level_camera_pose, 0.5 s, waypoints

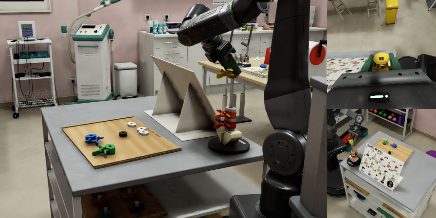R 237 242 1276, 58 77 28, 43 0 -90, 46. Base. Camera 528, 0 29 96, 100 0 0
R559561569558577528543500410046 B500500500

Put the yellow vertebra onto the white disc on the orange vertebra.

R559563569558577528543500410036
